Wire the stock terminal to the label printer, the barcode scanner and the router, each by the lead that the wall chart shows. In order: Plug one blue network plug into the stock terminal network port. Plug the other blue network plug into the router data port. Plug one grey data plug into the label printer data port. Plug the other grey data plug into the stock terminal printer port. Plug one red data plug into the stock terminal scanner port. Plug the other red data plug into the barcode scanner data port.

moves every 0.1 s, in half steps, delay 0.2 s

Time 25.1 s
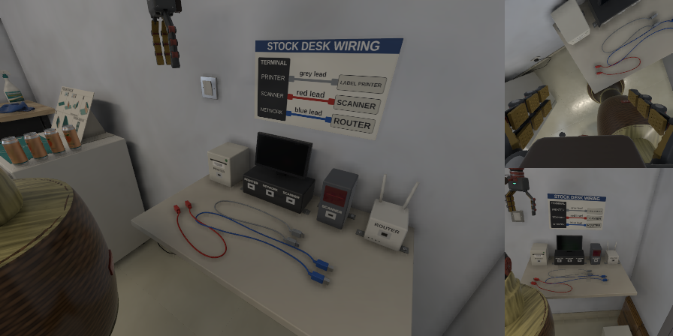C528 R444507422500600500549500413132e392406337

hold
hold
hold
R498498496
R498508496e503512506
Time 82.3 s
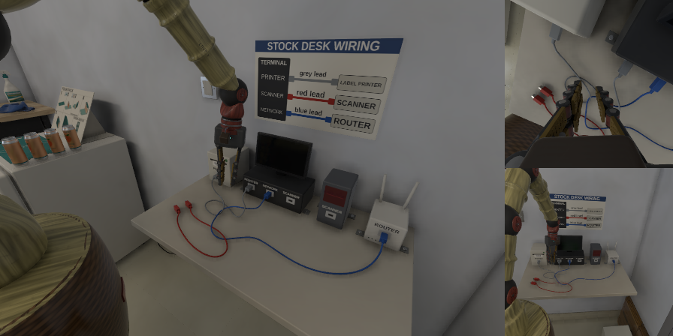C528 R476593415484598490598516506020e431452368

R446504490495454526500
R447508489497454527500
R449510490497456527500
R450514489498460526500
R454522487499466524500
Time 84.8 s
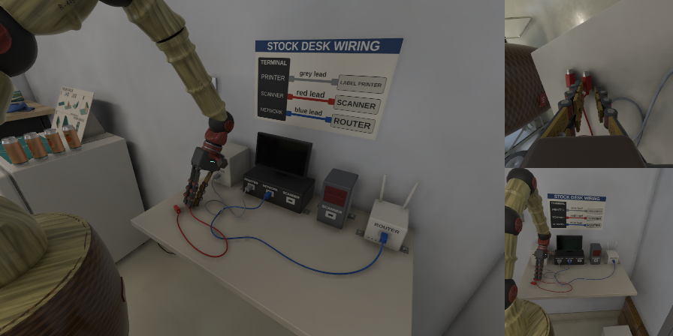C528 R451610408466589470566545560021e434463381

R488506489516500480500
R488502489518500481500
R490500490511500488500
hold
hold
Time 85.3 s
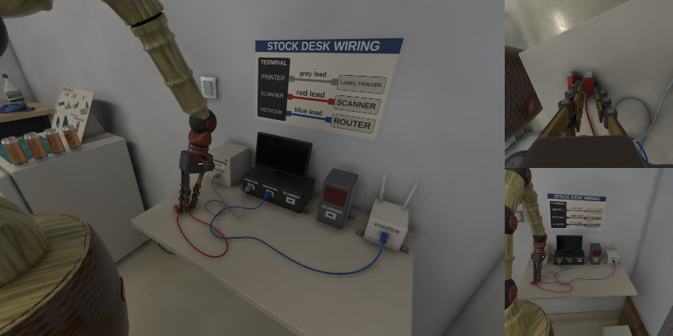C528 R448611405480596482571527565020e427456375

R500498497500500500497
hold
hold
hold
R500498497501500499500
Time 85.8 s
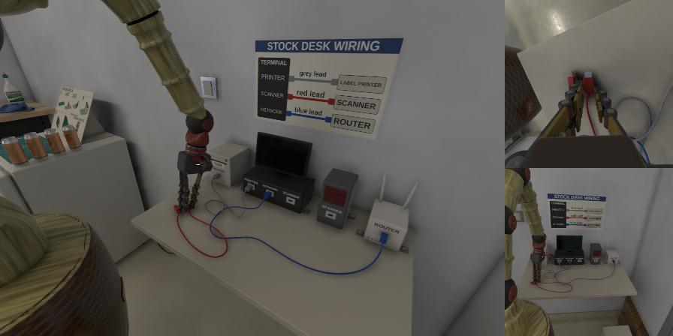C528 R448611405480596482571527565020e426456375

R498500496511500488500
R496502493520500478500
R493504490523502472500
R493506490522500474500
R494506495514500485500
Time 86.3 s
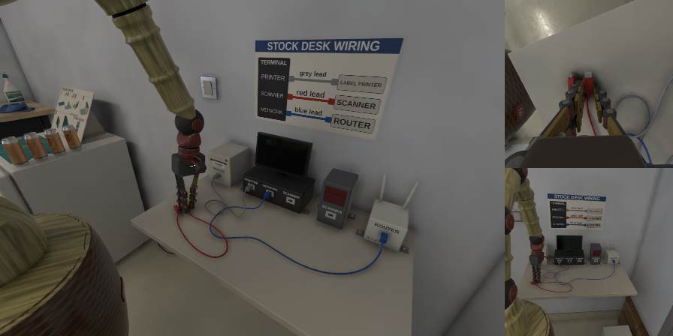C528 R447612404494600495574508566018e421451369

R497506497
hold
R499506499500500500491
R499506499500500500491
R499506499500500500491
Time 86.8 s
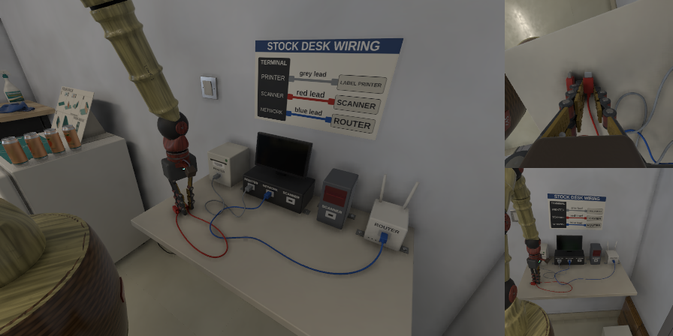C528 R447612404501600501575499567018e418449367

hold
hold
hold
hold
hold
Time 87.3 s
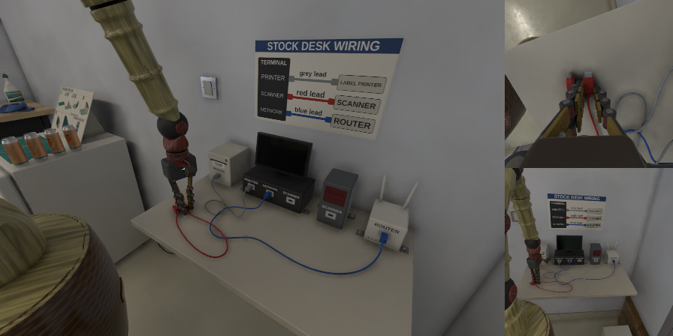C528 R447612404500600501575499567017e418449367

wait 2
R506478497500502500500
R515450495500508500500
R541428489500520500500
R563426480499532501500
R586438476499542501500
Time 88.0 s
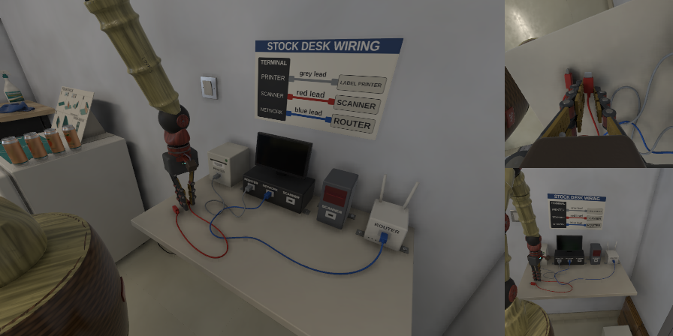C528 R451604403501600501579499561017e416445361

R598454474499548501500
R601470474499552499500
R602480475499554499500
R602488473499552499500
R604496471499552499500
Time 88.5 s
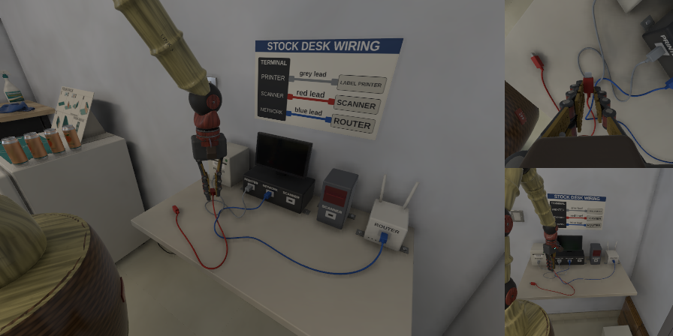C528 R477593397499600501598501520017e424444354

R604502471499552499500
R604504474500552497500
R602510473500552497500
R601518474500550497500
R594526487500544497500
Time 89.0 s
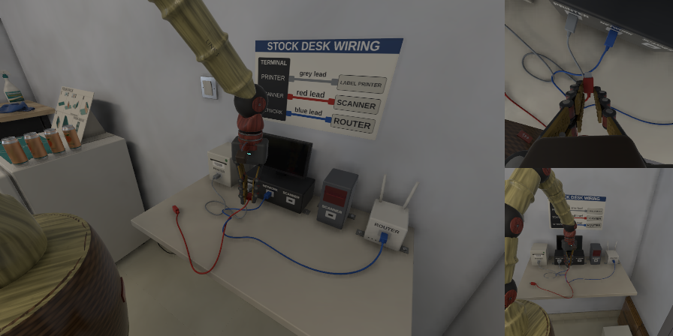C528 R508594389499600501594501467017e440451353

R585530503500536497500
R563528515500522497500
R540524521500510497500
R520514519501504496500
R507506512
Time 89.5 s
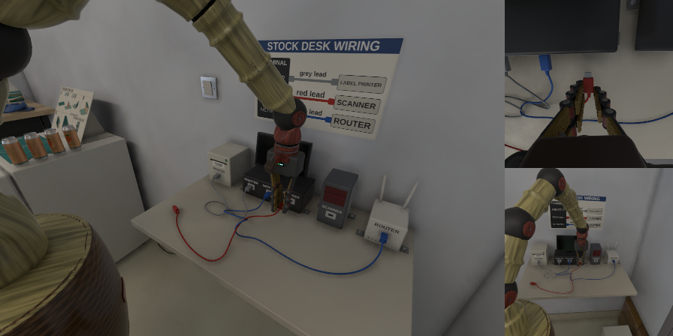C528 R526602392500600501584500446017e454463356

hold
R499498499500500500500
hold
hold
R500496500
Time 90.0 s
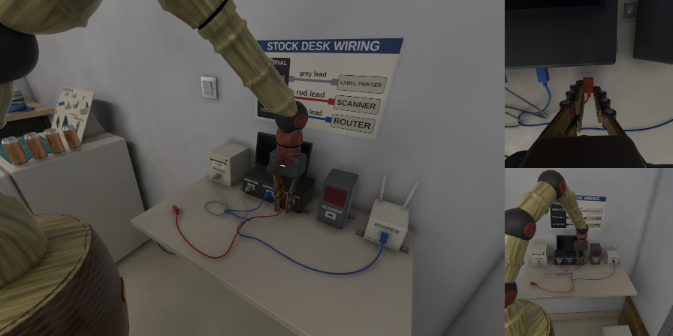C528 R527603393501600501584500445017e455465357

R503496506
R507496512
R512496517
R512496519
R512496517
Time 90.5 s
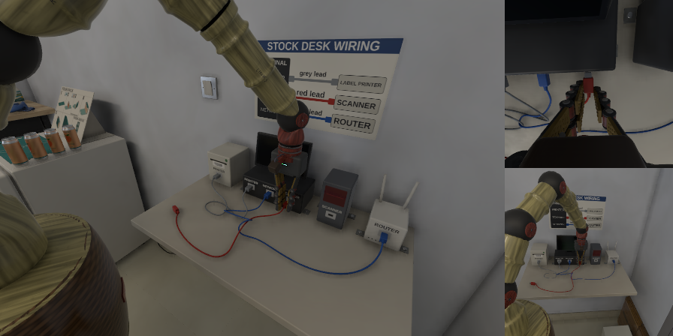C528 R528603396501600501584500445017e456466358

R510494512
R510494512
R510494512503500497500
R510494512
R512494514
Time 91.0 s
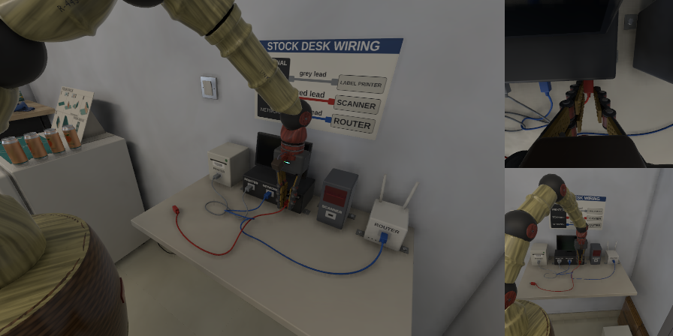C528 R529603397499600500584500446017e457468360

hold
hold
R506492508
hold
hold
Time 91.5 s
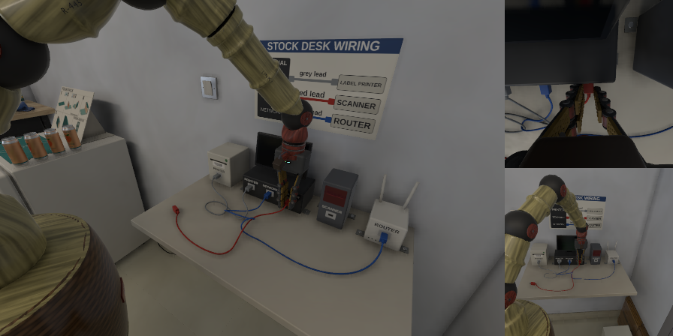C528 R530603398499600500584500446017e457469360

R499494499501500499510
R501494499503500497508
hold
R500492500
hold
R497496497
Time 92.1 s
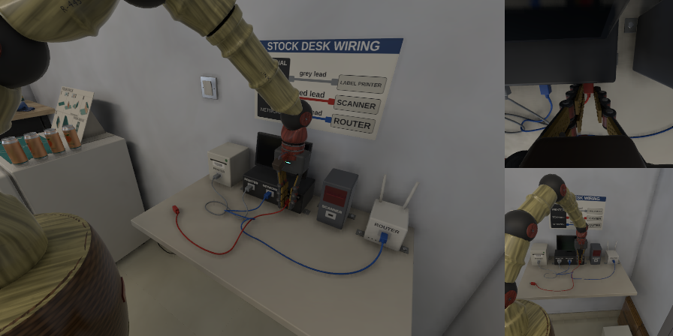C528 R530602399500600501584500446021e457468360

hold
hold
hold
hold
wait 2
R497496497
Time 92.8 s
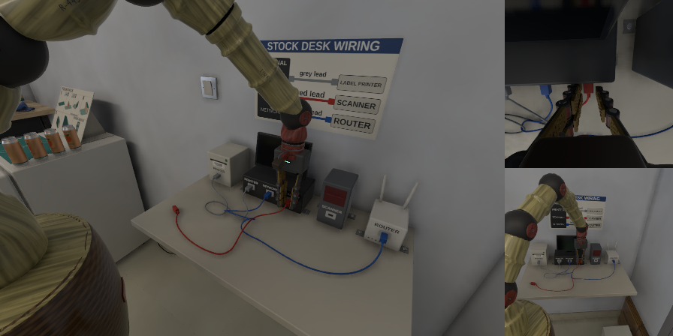C528 R530602398501600501584500446025e456467360

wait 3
R493472496500498500500
R483448492499496501500
R459438491496486504500
R433448495495474509500
R418470503492464512500
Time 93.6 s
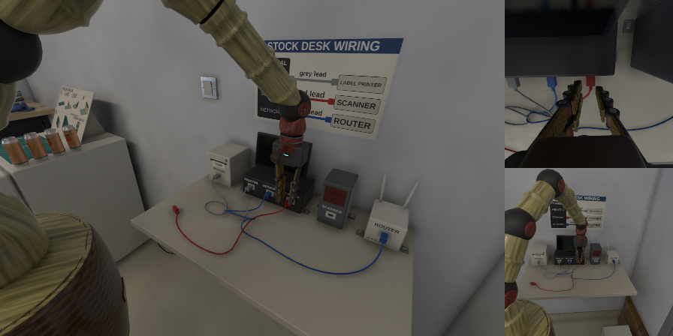C528 R523593397499600499588501453025e451461358

R408494507491458516495
R406506510492456517500
R406506510494458519500
R403504507495458520500
R403502507495458520500
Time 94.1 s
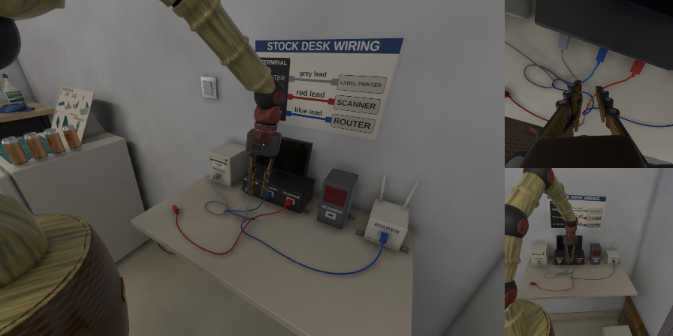C528 R501592399488599490598510486025e442456361

R403502507496458521500
R404502509498458523500
R405504507499458524500
R407506509499460524500
R406510510501460525500
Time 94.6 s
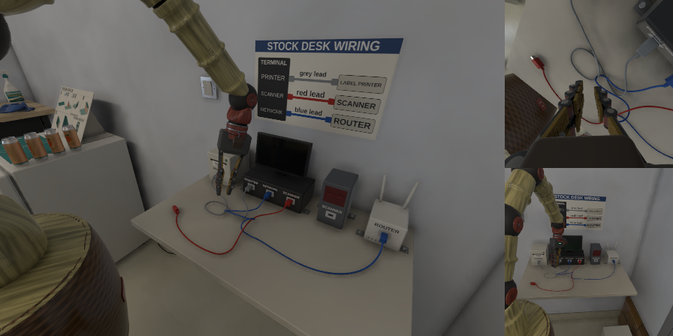C528 R475593402476595479593528524020e434454367

R404512509501462525500
R411518504502466524500
R425522501505472521500
R445526495503480514500
R462526491502490510500
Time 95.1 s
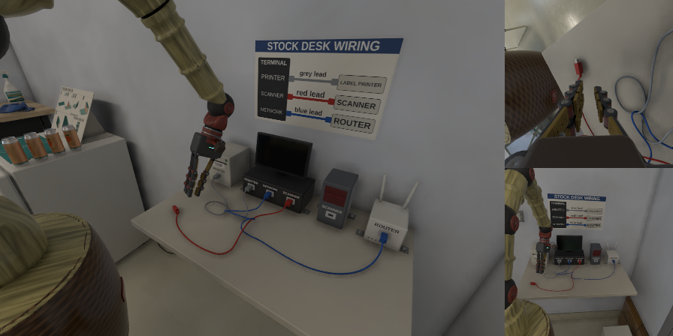C528 R451598405466589470572545553020e429456374

R477518492500496506500
R491510495501498501500
hold
hold
hold
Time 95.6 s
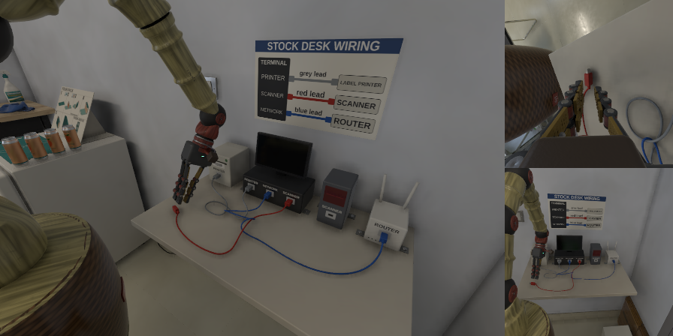C528 R445603403464588469567548557020e429458377

R491512492500502500500
R487524488
R488526486501502501500
R494520492
R497514494
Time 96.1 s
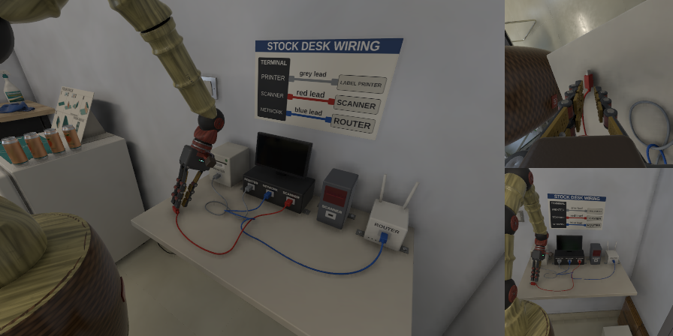C528 R444607402463588469567548556020e430460378

R497510497
hold
R496500496
R490500490503500497500
R485502486504500493500
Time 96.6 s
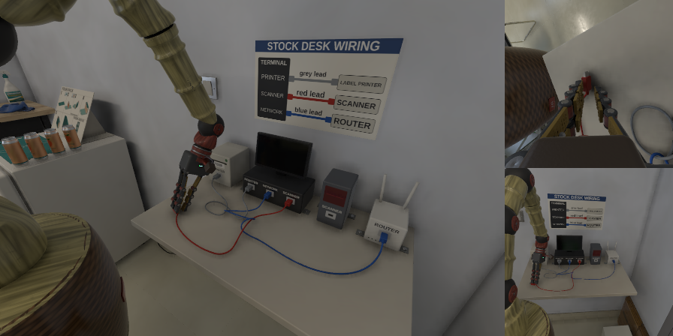C528 R443610401463588470567548556020e431462378

R485504486509500487500
R487506488514500483500
R490504490516500480500
R488500489516500480500
R491500489511500488500
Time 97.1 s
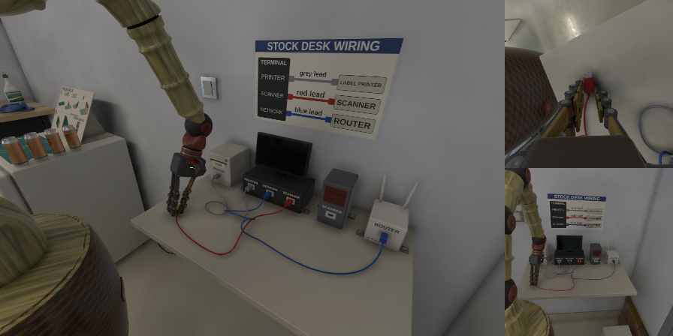C528 R440611399474594479572534560020e425455373

hold
R500498497
R499498499500500500497
hold
R497498497501500499500
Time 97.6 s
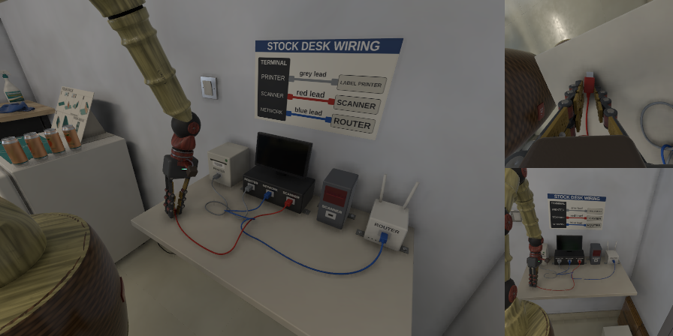C528 R439611398479596483574527562020e422453370

R497500494508500488500
R494502492519500477500
R493504490523500472500
R493506490522500474500
R494506495514500485500
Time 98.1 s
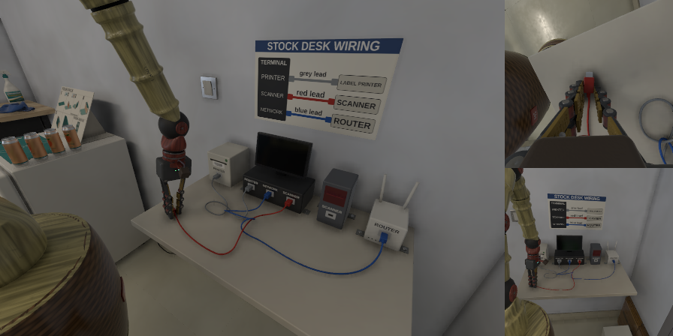C528 R438612397496600497577505564018e415449365

R497506497
hold
R501506499500500500491
R501504499500500500491
R501504499500500500491
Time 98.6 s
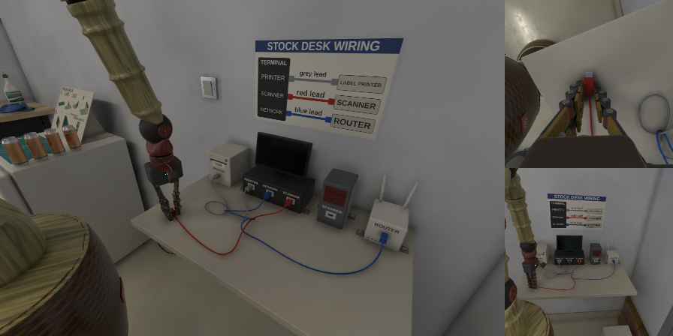C528 R437612397500600501577499564018e413447363

hold
hold
hold
hold
hold
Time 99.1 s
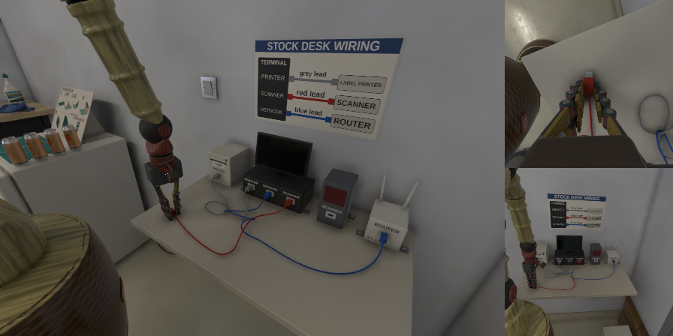C528 R437612397500600501577500564017e413447363

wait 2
R507480496500502500500
R521452492500506500500
R548434484500516500500
R573434478500526500500
R597444473499532501500
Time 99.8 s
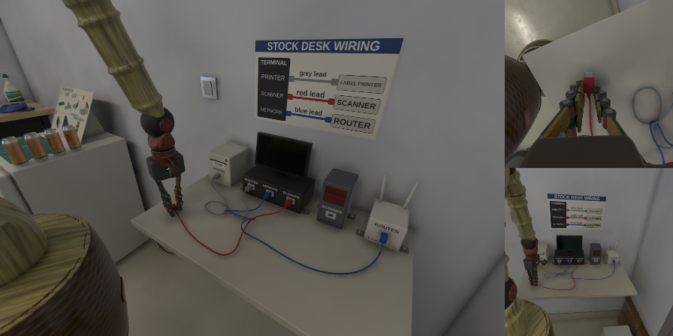C528 R443604395500600501581499559017e411443356

R609456471497536500500
R616468469497538500500
R618476468499538499500
R618484468497538497500
R616488466497540497500
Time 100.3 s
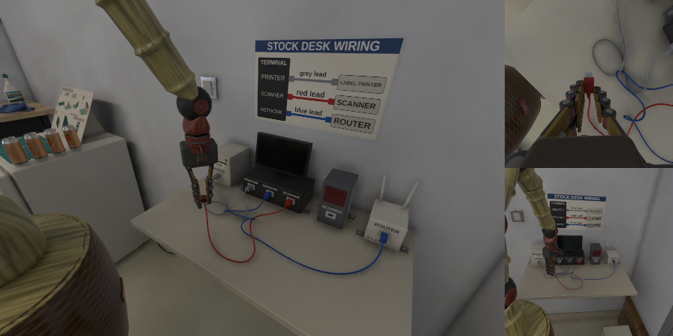C528 R472593388499600501595501530017e420442349

R618494465499540499500
R618498465499538499500
R619500466500538497500
R619502466498540496500
R618506465500540497500
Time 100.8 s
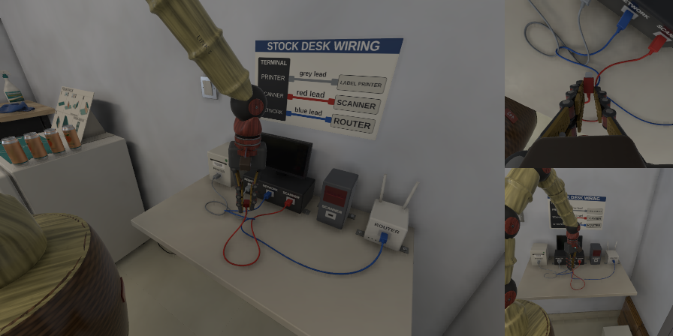C528 R505592380499600501600501493017e438449347

R618510468500540497500
R618514468500538497500
R615518471501536496500
R606524484501532496500
R592528498500526497500
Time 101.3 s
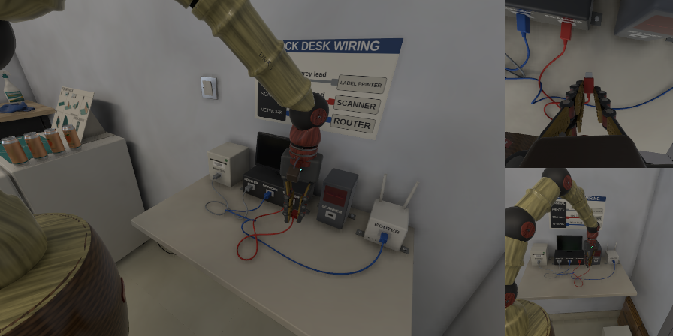C528 R537596371500600501591501458017e457463345

R567526513500518497500
R543522521501510496500
R520512519
R506504514
R500500506
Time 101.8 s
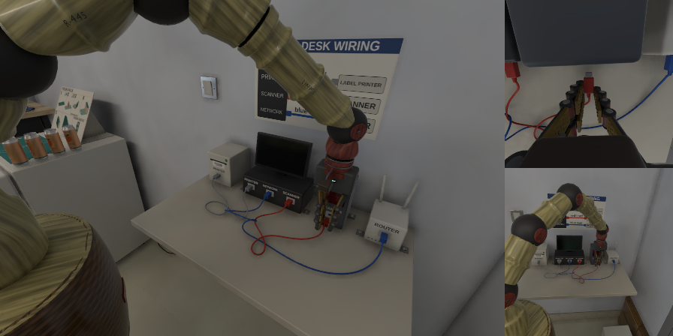C528 R554602374501600502584500445017e468475347

R499500501
hold
hold
hold
hold
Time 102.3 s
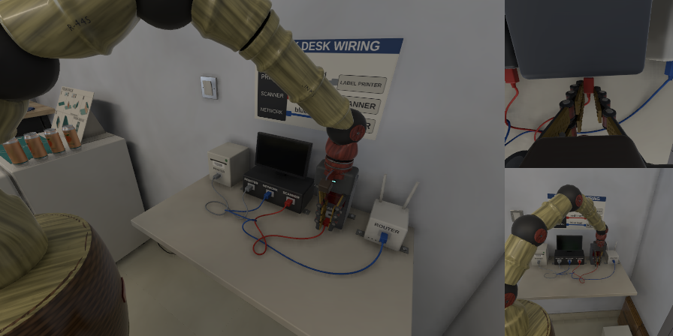C528 R554603375501600502584500445017e469476347

R497496500
R496494502
hold
R497496500
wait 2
R500496503500498500500
R506496508499496501500
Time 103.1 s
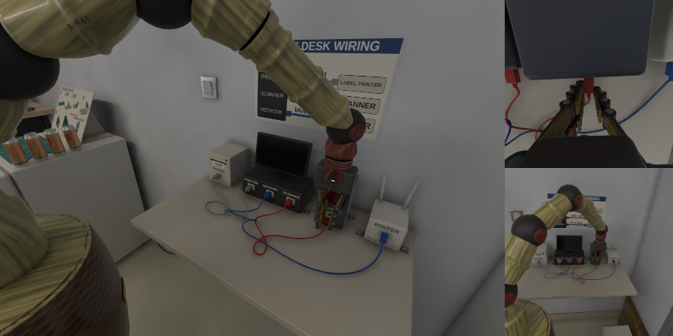C528 R554603375501600502584500445017e468476347

R510496515
R512496522499498499500
R511496521
R508494515
R509494514
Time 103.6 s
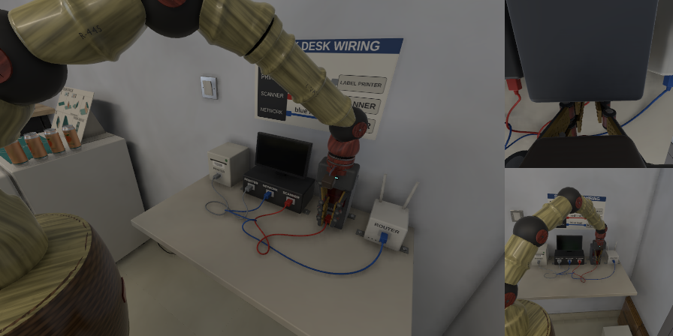C528 R556603379500600500585500448017e470479350

hold
R509494514
hold
R507492512
R509492514
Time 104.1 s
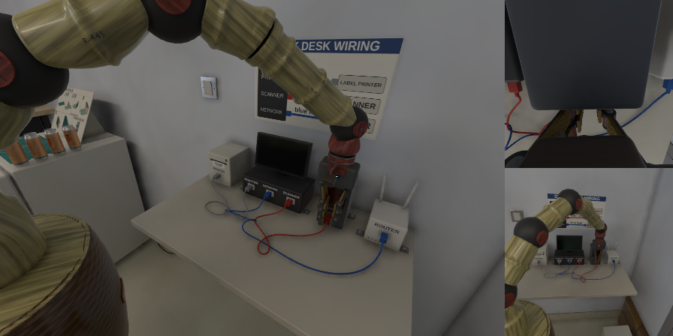C528 R557603379500600500585500448017e471481351

hold
hold
hold
R497494500501500499510
R497490500503500497508
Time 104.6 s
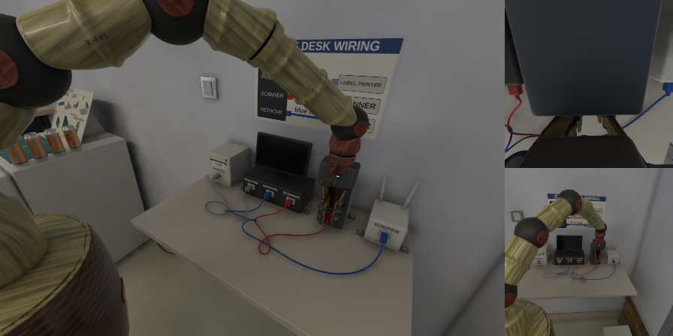C528 R558603380500600500585500448017e471481351

hold
hold
hold
hold
hold
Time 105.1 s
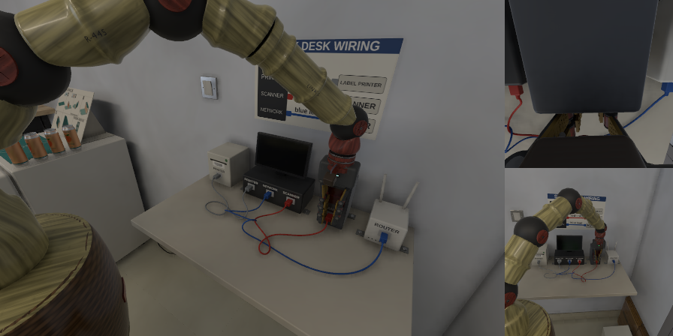C528 R558602381501600501585500448025e470479351

hold
R499498499
hold
hold
R499496499
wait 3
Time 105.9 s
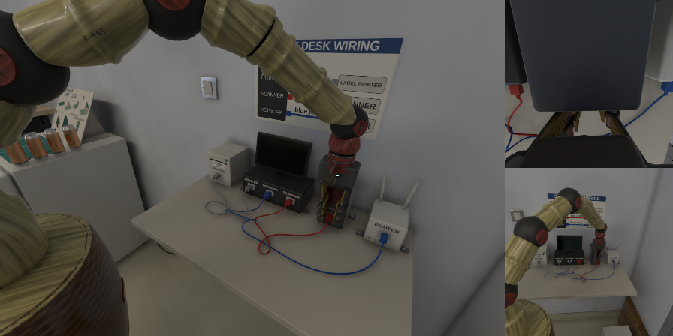C528 R558602380501600501585500448025e470480350

R494474492
R488446483
R479422470
R469414454500500500540
R458414439499500501540
R451420429499500504540
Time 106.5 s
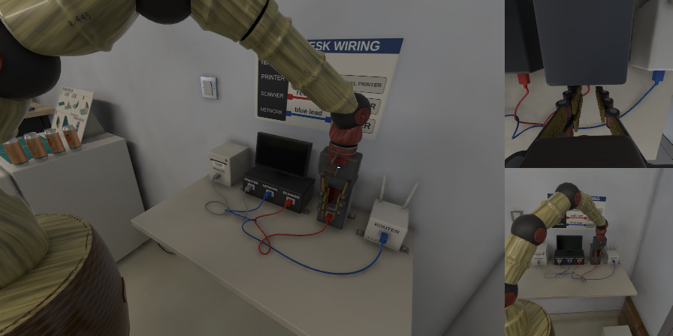C528 R555591375502600501585499448025e463469346

R452432428499500504540
R457446432499500501540
R463462446499500501540
R472474463497500503540
R484484476497500503540
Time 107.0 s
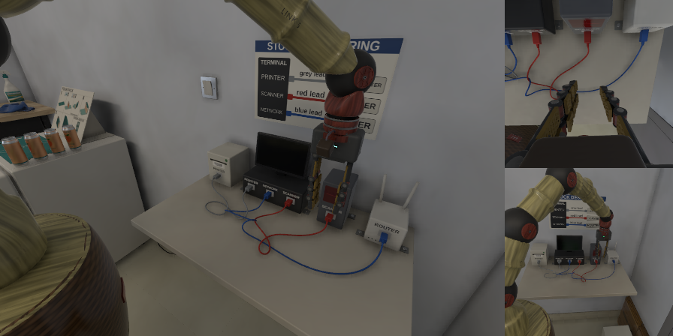C528 R542572356501600501585500448054e450454336

R491490489499500501540
R494494495499500501540
R496496499500500500540
R497496500500500500540
R497496500500500500534
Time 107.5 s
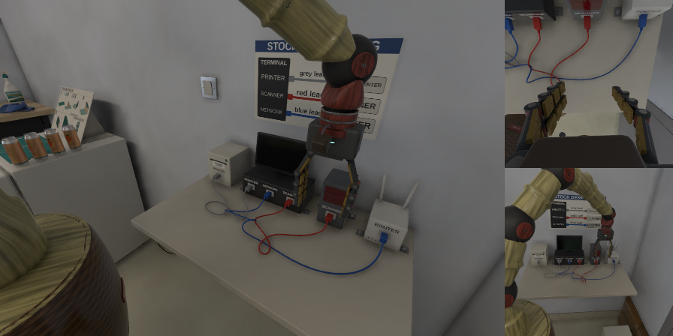C528 R540570353500600500585500448094e448452334

hold
R497498500
R496498502
hold
hold
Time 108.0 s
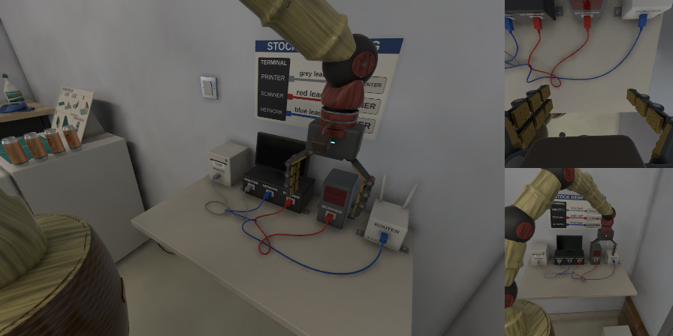C528 R540570353500600500585500448132e448452334

hold
hold
hold
hold
hold
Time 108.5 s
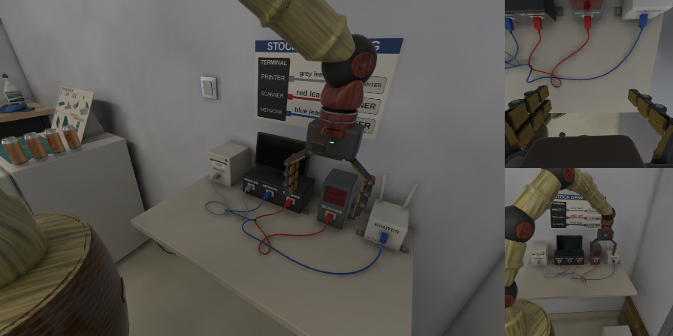C528 R540570353500600500585500448132e448452334

hold
hold
hold
hold
hold
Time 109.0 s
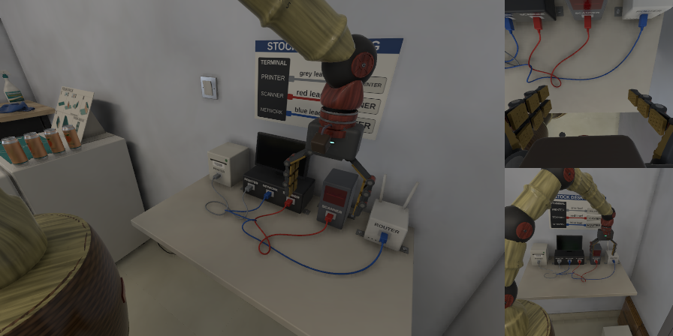C528 R540570353500600500585500448132e448452334

done
